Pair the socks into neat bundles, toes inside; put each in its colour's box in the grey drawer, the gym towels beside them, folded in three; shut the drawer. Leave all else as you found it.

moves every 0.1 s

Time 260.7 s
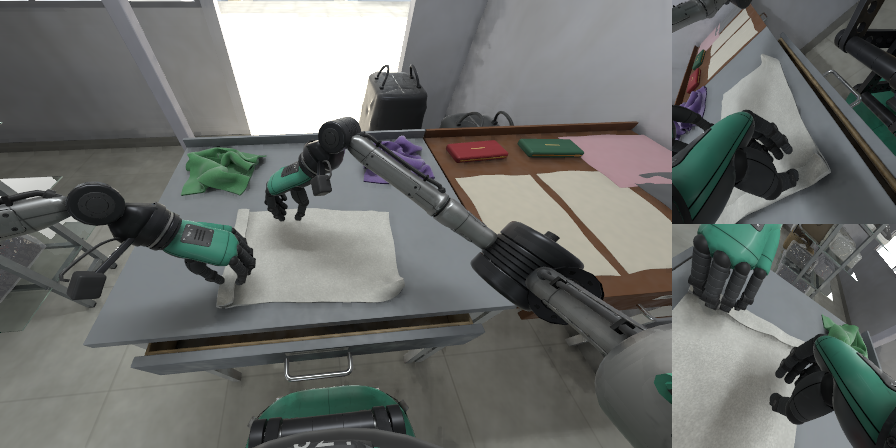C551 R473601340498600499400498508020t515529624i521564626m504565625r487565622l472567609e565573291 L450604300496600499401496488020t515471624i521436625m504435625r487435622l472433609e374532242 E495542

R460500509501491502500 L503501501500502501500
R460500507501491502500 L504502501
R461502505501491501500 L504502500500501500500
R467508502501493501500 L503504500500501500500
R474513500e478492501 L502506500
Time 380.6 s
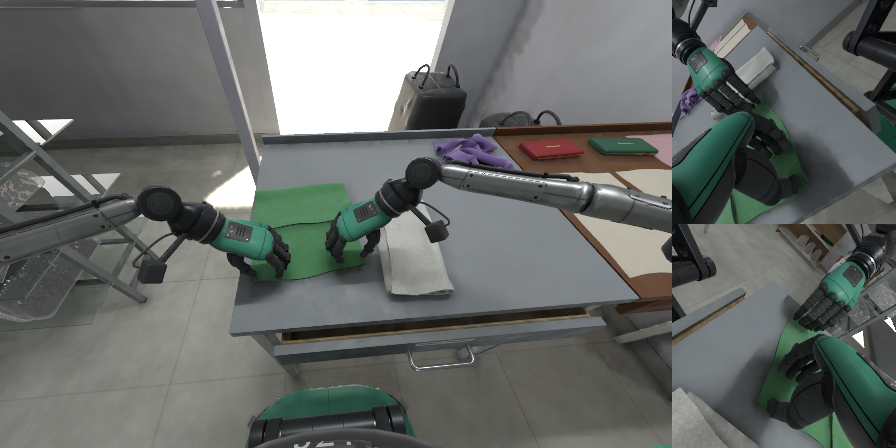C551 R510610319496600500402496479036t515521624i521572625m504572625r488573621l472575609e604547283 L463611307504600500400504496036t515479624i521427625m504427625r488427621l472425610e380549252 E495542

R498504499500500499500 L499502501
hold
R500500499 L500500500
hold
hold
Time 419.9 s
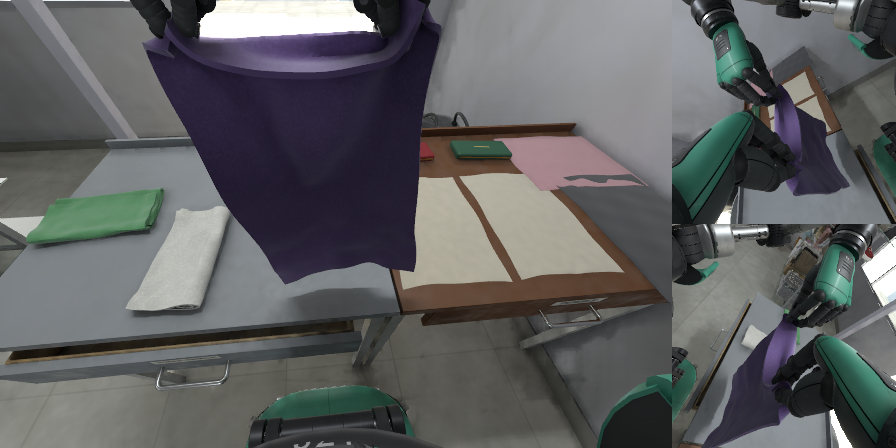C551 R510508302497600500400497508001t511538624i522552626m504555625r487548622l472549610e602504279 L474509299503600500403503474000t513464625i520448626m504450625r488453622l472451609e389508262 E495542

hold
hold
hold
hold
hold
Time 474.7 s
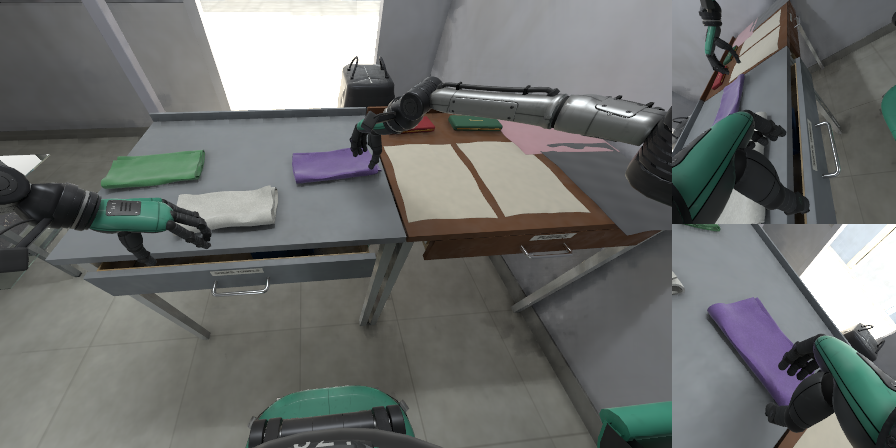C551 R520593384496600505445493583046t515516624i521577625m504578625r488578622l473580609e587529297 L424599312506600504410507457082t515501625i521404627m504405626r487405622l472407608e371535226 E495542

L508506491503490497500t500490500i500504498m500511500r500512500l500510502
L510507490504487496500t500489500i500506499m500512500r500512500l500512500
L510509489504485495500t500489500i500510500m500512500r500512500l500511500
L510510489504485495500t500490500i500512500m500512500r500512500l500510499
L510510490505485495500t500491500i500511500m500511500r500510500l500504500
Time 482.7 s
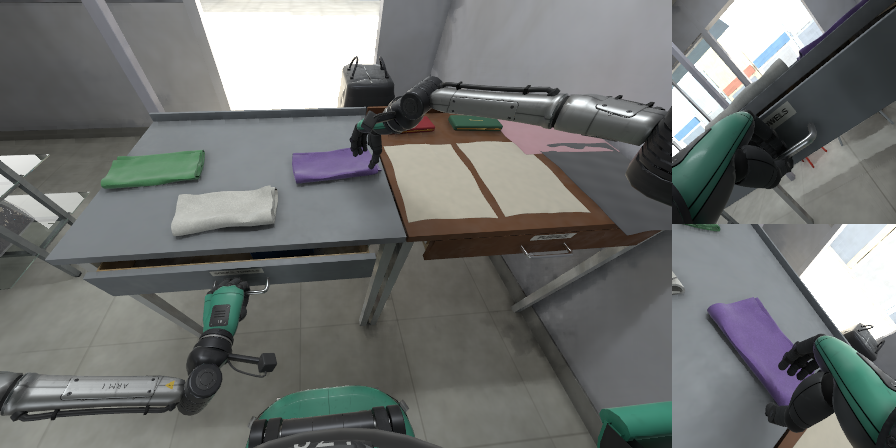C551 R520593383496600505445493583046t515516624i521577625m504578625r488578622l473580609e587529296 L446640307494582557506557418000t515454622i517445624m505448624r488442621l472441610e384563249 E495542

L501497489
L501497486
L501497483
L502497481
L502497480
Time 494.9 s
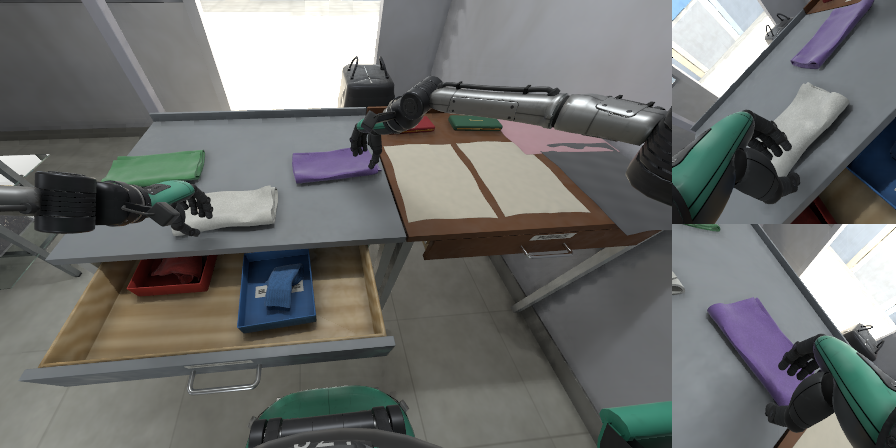C551 R520593384496600506445493583046t515516624i521577625m504578625r488578622l473580609e587529297 L430599331502599511480511403030t515476624i521431626m504431625r488430622l473428609e385500249 E495542

L510498518501501500500e508501517
L506498511
hold
hold
hold
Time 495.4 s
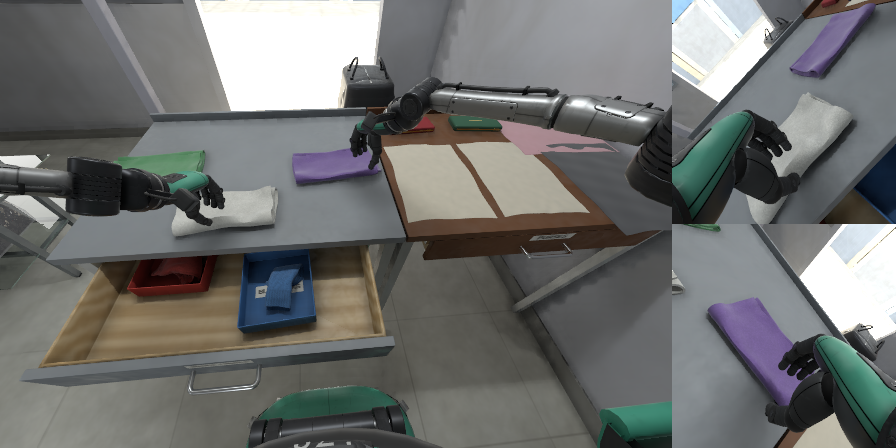C551 R520593384496600505445493583046t515516624i521577625m504578625r488578622l473580609e587530297 L433599337502599511479511403030t515476624i521431626m504431625r488430622l473428609e388500255 E495542

hold
L499499501
L495497501501499500500
L486494501502497501500
L476490501503494502500e489504483
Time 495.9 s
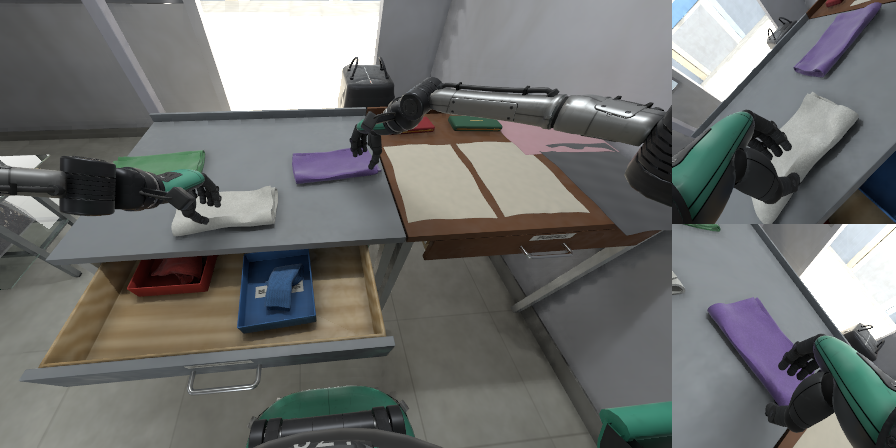C551 R520593384496600505445493583046t515516624i521577625m504578625r488578622l473580609e587530297 L431598337502599513481513403030t515476624i521431626m504431625r488430622l473428609e387500253 E495542

L467486500504492503500e485507475
L461485498505490503500e483510470
L459485495505489502500e482514466
L461487491504488501500e482520465
L466491488502488500500e481530463
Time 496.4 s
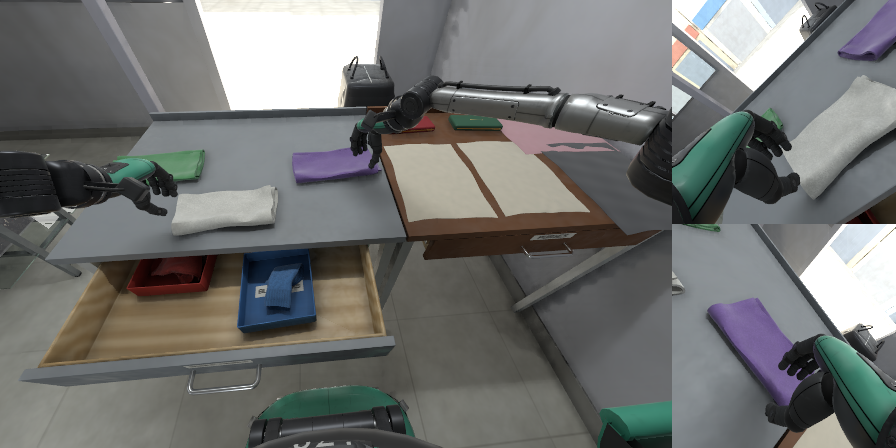C551 R520593384496600505445493583046t515516624i521577625m504578625r488578622l473580609e587529297 L410590336495598521499521402030t515476624i521431626m504431625r488430622l473428609e378507236 E495542

L473496487501489500500e483537466
L483502487499492499500e487543472
L494507490498495498500e491549480
L506511493497497497500e495555487
L517512496497501498500e500557496
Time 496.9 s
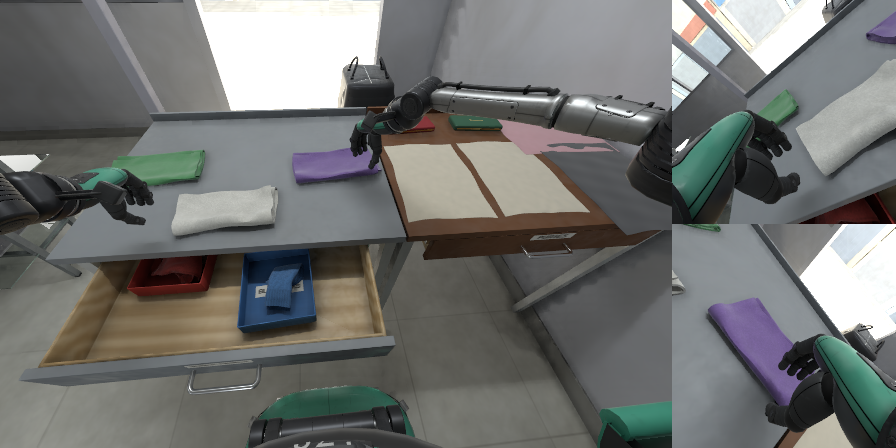C551 R520593384496600505445493583046t515516624i521577625m504578625r488578622l473580609e587529297 L403591331495598519513520403030t515476624i521431626m504431625r488430622l473428609e371531223 E495542

L529511499496505498500e504555505
L539507502496508498500e508550514
L545503504497510498500e511544519
L547499505498511499500e513538522
L545495505498512499500e513531524
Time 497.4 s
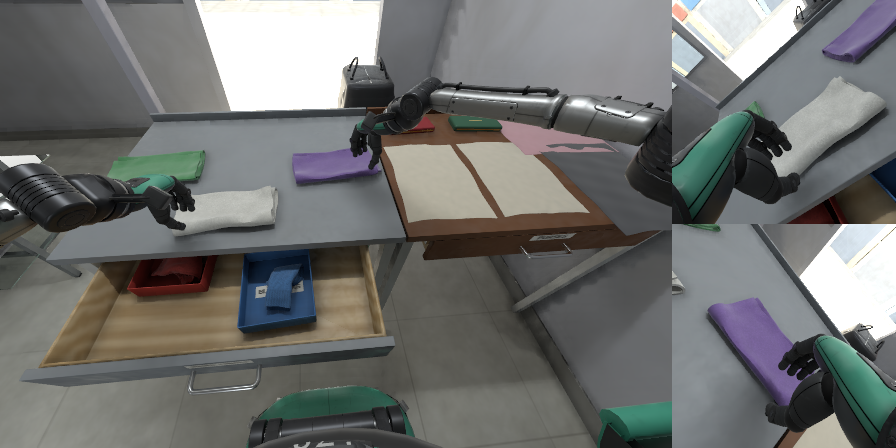C551 R520593384496600505445493583046t515516624i521577625m504578625r488578622l473580609e587530297 L423595332501599513500513401030t515476624i521431626m504431625r488430622l473428609e376557230 E495542

L541493503499512500500e513523523
L534494502500510501500
L526494501500508501500
L516496500500505500500
L507497500
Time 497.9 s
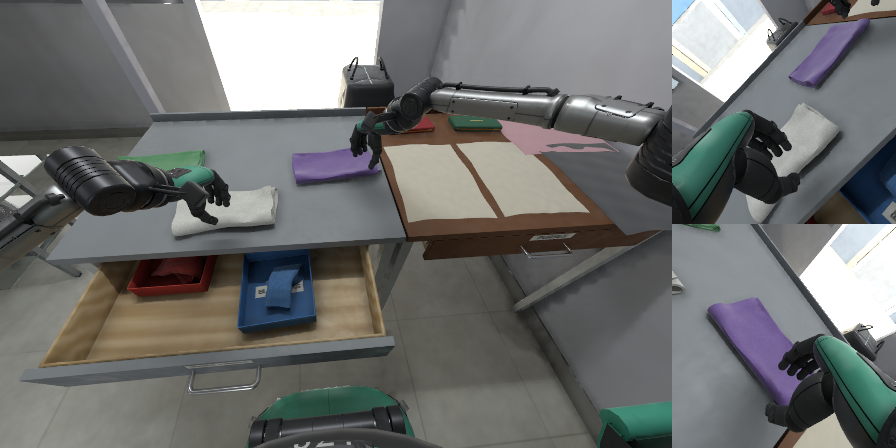C551 R520593384496600505445493583046t515516624i521577625m504578625r488578622l473580609e587529297 L439592333502599512483512402030t515476624i521431626m504431625r488430622l473428609e381565239 E495542

hold
hold
Rt500499500i500501500m500501500r500501500l500502500 L504500505t500501500i500499499m500499500r500499500l500499500
R500500501t500494500i500506500m500506500r500506500l500506500 L508500512t500507500i500493499m500493500r500493500l500493500
R501500503l500506500 L514500519t500512500i500488500m500488500r500488500l500489500
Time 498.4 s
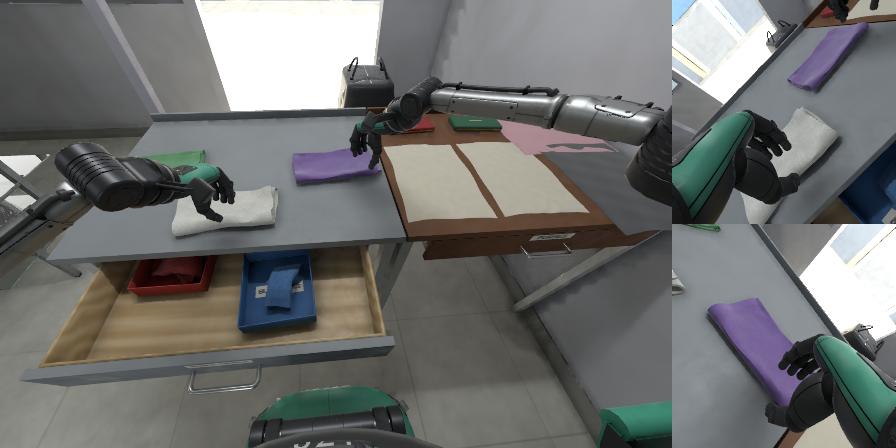C551 R520593384496600506445493583049t515515624i521579625m504579625r488580622l473582609e587530297 L442592335502599512483512402033t515477624i521429625m504429625r488428622l473426609e383567242 E495542

R501501504501500501500 L519501525t500512500i500487500m500488500r500488500l500488500
R501502505 L524502531500501500500i500492500
R501502506501500501500 L526503534t500504500
R500503507501500501500 L527504535
R501504507502500501500 L528505535
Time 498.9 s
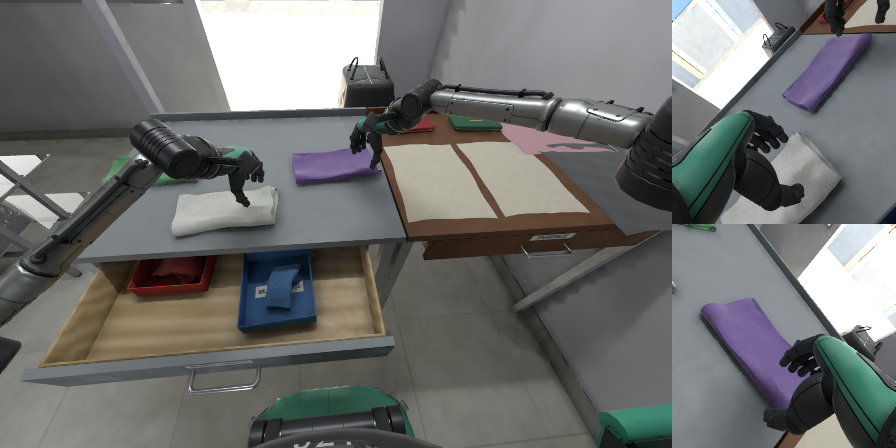C551 R520594387495600507445491583058t515511624i521583625m504583625r488584622l473586609e586531298 L454593351502599511482511402058t515489624i521417625m504417625r488416622l473414609e397574259 E495542

R501505507 L528506535
R502505507 L528507535
R501506507501500500500 L528508535501500500500
R501506508502500501500 L528509535
R501507509 L528510534
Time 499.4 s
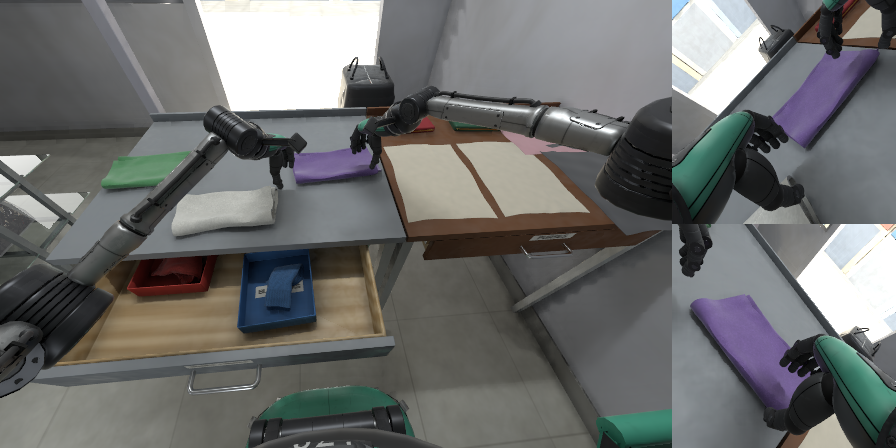C551 R521597391494599510445489583058t515511624i521583625m504583625r488584622l473586609e583534299 L469598371502599511482511402058t515490624i521417625m504417625r488416622l473414609e415574275 E495542

R502509508 L527511533
R502510508 L523512528
R501511507 L519512523
R500508505 L514510516
R500506503 L509507510501500500500
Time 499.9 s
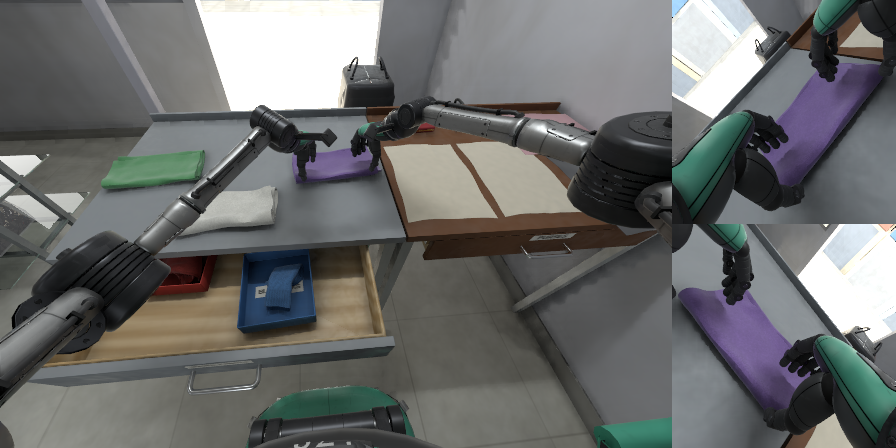C551 R521603395494599510445488583058t515511624i521583625m504583625r488584622l473586609e579539300 L480604384502599511482511402058t515490624i521417625m504417625r488416622l473414609e431570283 E495542

R500502502 L504503505
hold
hold
hold
hold
R500501500t500504500i500497500m500497500r500497500l500497500 L500502500t500496500i500503500m500503500r500503500l500503500
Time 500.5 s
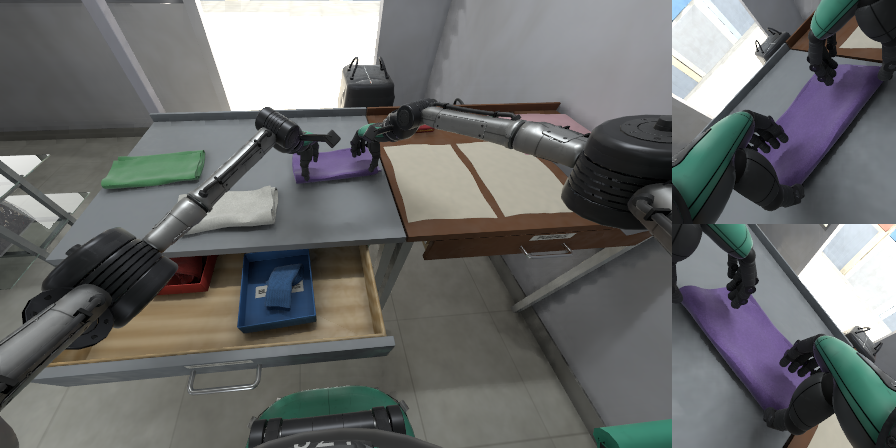C551 R521603396494599510445488583058t515511624i521583625m504583625r488584622l473586609e579540300 L481604386502599512482512402058t515490624i521417625m504417625r488416622l473414609e433569284 E495542

R500503499t500506500i500495500m500495500r500495500l500495500 L500503500t500494500i500505500m500505500r500505500l500505500
R500505499t500505500i500495500m500495500 L500504499i500505500l500505500
R501506499t500504500i500498500m500499500r500496500l500497500 L500505499t500494500m500501500r500503500
R500507498t500512499i500494500m500497500 L500507499t501483497i499508499m500504499
R500507498t500502500i500498500m500499500 L500508498t500497500i500502500m500502500
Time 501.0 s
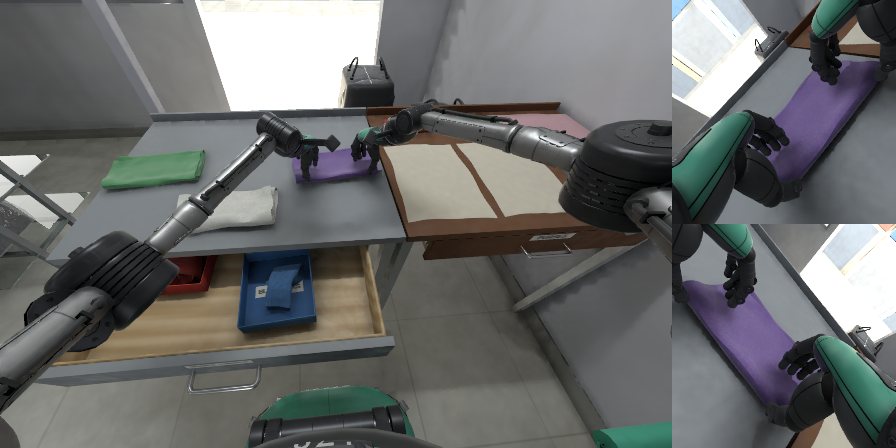C551 R521606395494599510445488583045t515518624i521578625m504579625r488578622l473580609e579541300 L481607386502599512482512402042t515480624i521423625m504422625r488421622l473420609e433570283 E495542

R500507498t500510498i500493499m500495499 L500507498t500504500i500499500m500501500
R500506499t500494501i500502500m500499500 L500506499i500497501
R500505499m500501500 L500505499
R500503499m500502501 L501503499
Rm500501500 L500501499
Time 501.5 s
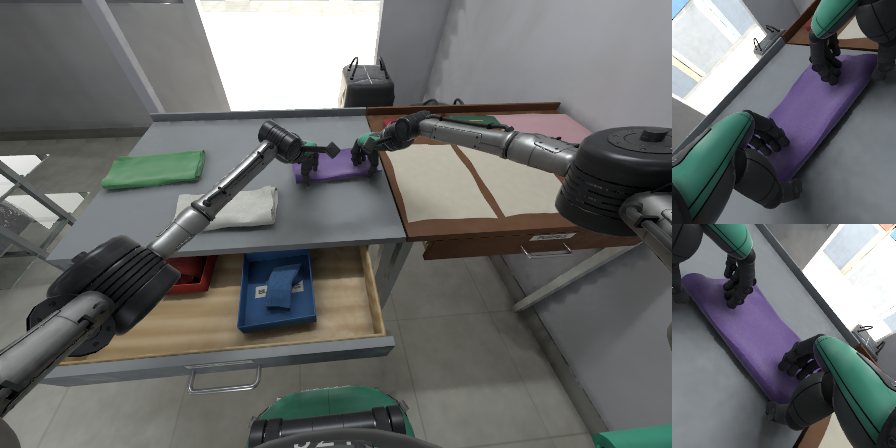C551 R521609395494599510445488583045t515517625i521577625m504577625r488578622l473580609e578542300 L481611385502599512482512402046t515483624i521423626m504423625r488422622l473420609e433572283 E495542

hold
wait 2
R500500500 L500500500
R500502500 L500501500
R500503500 L501502500
R500502500 L501503500
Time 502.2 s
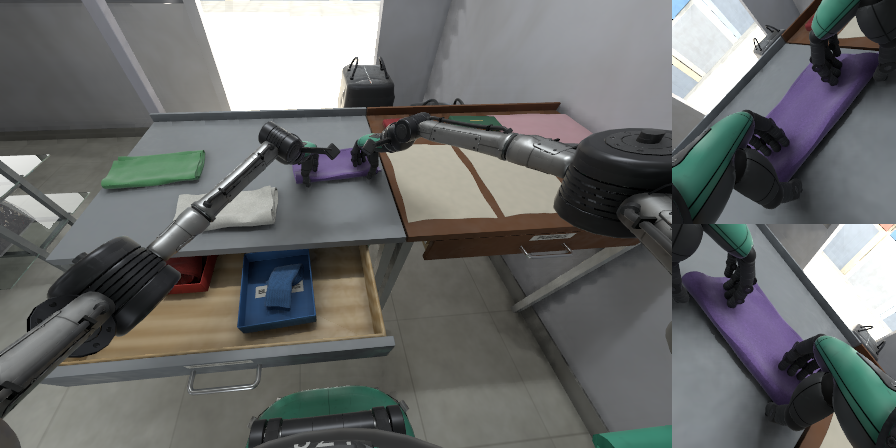C551 R521610395494599510445488583046t515517625i521577625m504577625r488578622l473580609e578543300 L481611385502599512482512402046t515484624i521423626m504423625r488422622l473420609e433572283 E495542

R500502500 L500503500
R500503500 L500503500
R500503500 L500503501
R500503500 L500503501
R500503500500500500500
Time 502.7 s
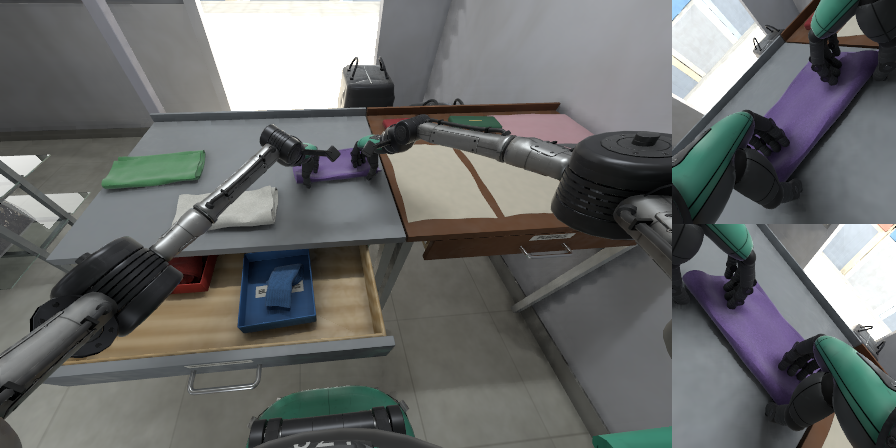C551 R521611395493599510445488583045t515517625i521577625m504577625r488578622l473580609e578544300 L481613385502599512482512402045t515484624i521423626m504423625r488422622l473420609e434572283 E495542

L500502500
Li501499500
Ri499501501m500501501 Lm499499501
hold
R500502501t500506499i500495500m500496500r500495500l500496500 Lt500495501i500505500m500504501r500505500l500505500
R499502502t500506500i500494500m500495500 L500502502m500505500
Ri500493500m500495500r500495500l500496500 L500502503t500495500i500505500m500506500r500505500l500505500
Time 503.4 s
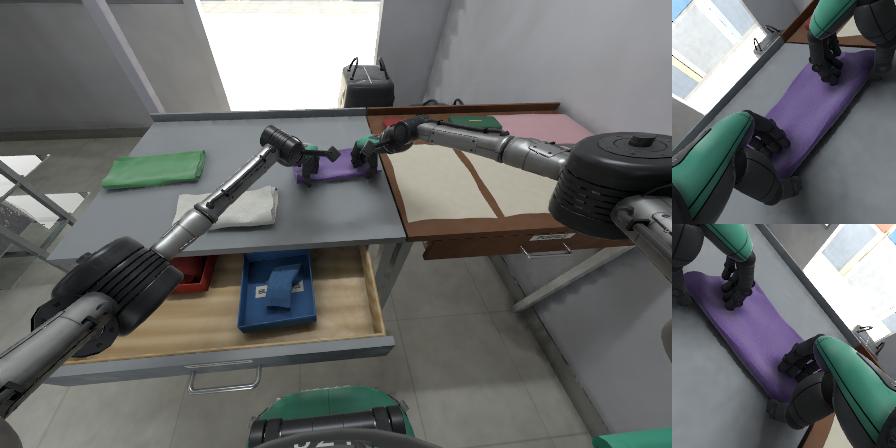C551 R521611396493599511445487583037t515521624i521573626m504574625r488574622l473577609e577544300 L482613386502599512482513402039t515480625i521426626m504426626r488426622l473424609e434572283 E495542

R499503501t500504500i500494500m500495500r500494500l500496500 L500502502t500495500i500506500m500506500r500505500l499505500
R499503501t500504500i500493499m500495500r500494500l500496500 L500502501t500495500i500506500m500505500r500505500l499505500
R499503501t500505500i500492499m500495500r500494500l500496500 L500502502t500496500i500506500m500506500r500505500l500505500
R500503501m500495500r500494500l500495500 L500502502t500495500i500507500m500506500r500506500l500505500
R500503501t499505500i500494500m500495500r500494500 L500503502t500495500i500507500m500506500r500506500l500505500
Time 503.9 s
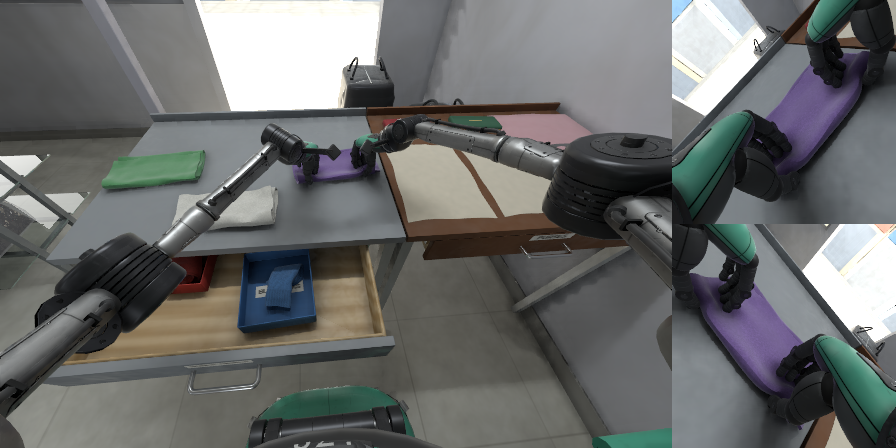C551 R520611397493599511445487583026t516526625i521566626m504567625r488566622l473570609e576544301 L482612387502599513482513402025t515474625i521433626m504433626r488433622l472431609e435571284 E495542

R500504501t499505500i500494500m500495500r500494500l500495500 L500503502t500495500i500507500m500506500r500506500l500505500
R500504501t499505500i500494500m500495500r500494499l500495500 Lt500495499i500508499m500506499r500506500l500505500
R500504501t500505500i500493500m500495500r500494499l500495500 L499503501t499495499i500508499m500506499r500506500l500505500
R500504501t500506499i500492499m500495500r500494499l500495500 L499504502t499495500i500508499m500507499r500506500l500505500
R500504501t500506500i500492499m500495500r500495500l500495500 L500503502i500508499r500506499l500505500
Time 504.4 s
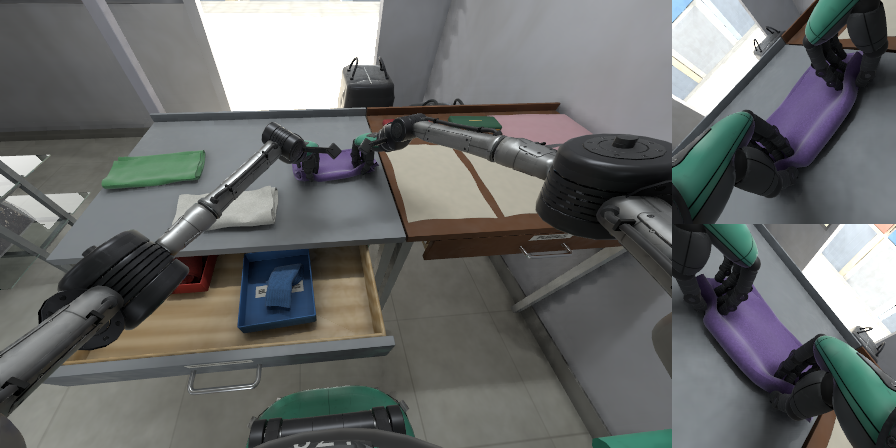C551 R520611398493599511445487583014t515532625i521560626m504562626r488558622l473563609e574545301 L482612388503599513482513403012t516468625i521441626m504440626r488442622l472439609e436570284 E495542

R500504501t500506500i500491499m500494500r500495500l500495500 L499503502t499496500i500508499m500506500r500506499l500505500
R500504502t500502499i500497499m500494499r500495500l500495500 L499504502t499494499i500508499m500506499r500506500l500505500
Rm500493499r500494500l500495500 L499504502t499493499i500508499m500506499r500505500l500505500
R500504501m500493499r500494499l500495500 L499503502t499498499i499502499m500507499r500505500l500505500
R499504502t500509498i500495499m501498499r500497499l500495500 L499504502r500506499l500505500
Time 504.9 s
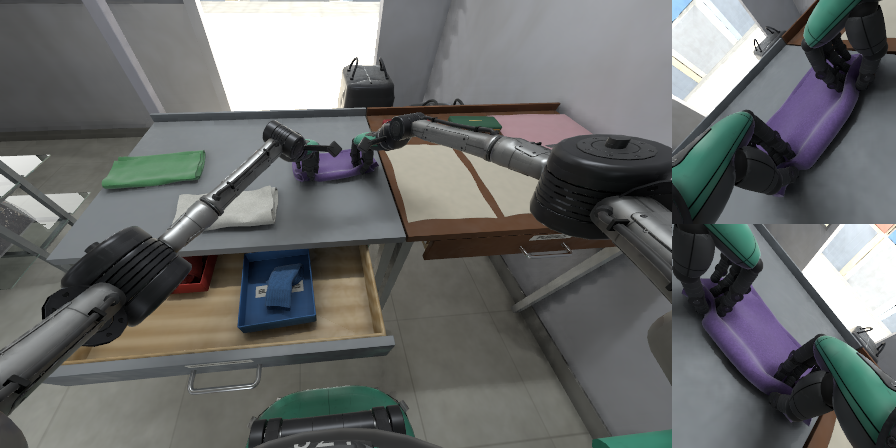C551 R519611398493599511445487583012t516530625i521557626m503557626r487551622l473555609e573545301 L482612389503599512482513402008t516468625i521446626m504446626r487449622l472447609e437569285 E495542

Rt501520494i499490497m501496497 L499504502t499497499m500506499l500505500
Rt502530489i499486494m501495496 Lt499496499i500502499m500502499
Rt502531487i499485493m500494497 Lt500486496i500508498m501504498
Lt502475491i499513495m501506496r500501500
Rt501528488 Lt503468487i499517493m501509496
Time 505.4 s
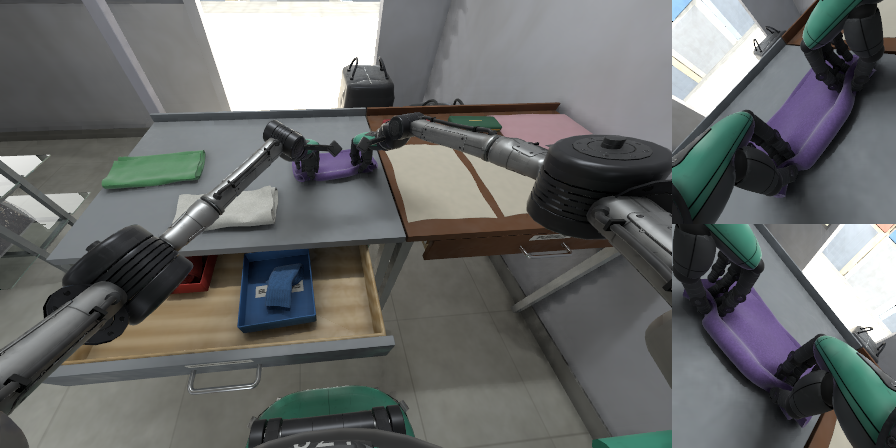C551 R519611399493599510445488583004t518536624i522554625m504555624r487552622l473553609e572546302 L482612390502599512482513402003t516466624i521447626m504447625r487453622l472451609e438569285 E495542

L499503500
Ri498485494
Rm501494498r500498500l500499500 Lt501470487i492513494
Rt501528488 Lm500509495
hold
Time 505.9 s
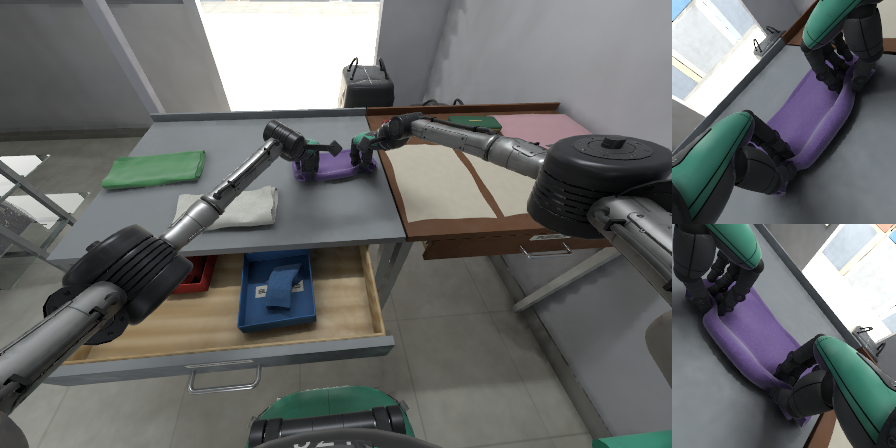C551 R519611399493599511445487583004t518536624i523554625m505555624r487551622l473552609e572545302 L483612390502599512482513402002t514464624i519447626m503447626r487453622l472451609e437569285 E495542

R500503500t500529487 Li499517493m501510495
Ri497484493
R500501501 L498501501
R500498501 L499498501t503470487
R500492501i496485494m500493497 L499492501t503470487
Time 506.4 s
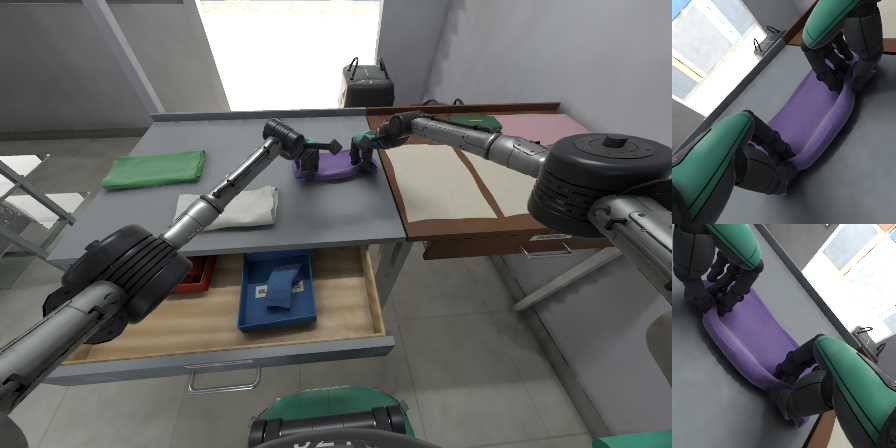C551 R519610399493599510445488583003t519536624i524554625m505555625r487551622l473552609e572545301 L482611390502599512482512402002t515464625i521448626m504448626r487453622l472451609e438569285 E495542

R500485501 L499485502
R500478501r500498499 L499478501i498517493
R500474499i497484493l499499500 L500474499
R501472497 L500473497
R501473496500501500500i498483493 L500473496500501500500
